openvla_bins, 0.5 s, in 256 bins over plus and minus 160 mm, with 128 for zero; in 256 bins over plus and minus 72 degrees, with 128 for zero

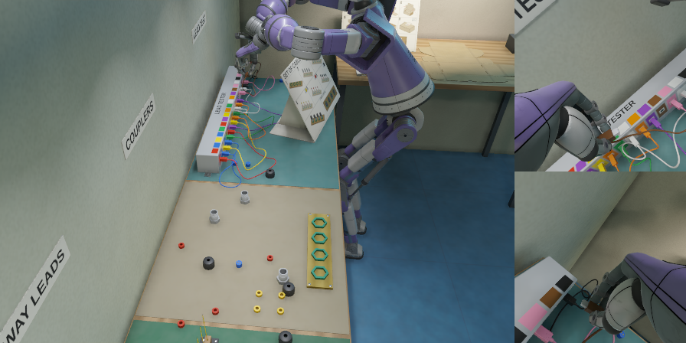R -18 -518 2049, 2 78 63, -2 -62 78, 8, tips 15 34 124, 24 57 125, 7 58 124, -10 43 56. L -41 -393 1747, 0 79 61, 96 16 -21, 8, tips 15 -35 124, 24 -58 126, 7 -58 125, -10 -43 55. Base. Camera 966, -1 -80 -60

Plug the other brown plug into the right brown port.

120 169 160 128 134 133 0 128 128 128 128 128 128 128 128 128 128 128 128 132 147 152 128 80 91 0 128 128 128 128 128 128 128 128 128 128 128 128 128 128 128
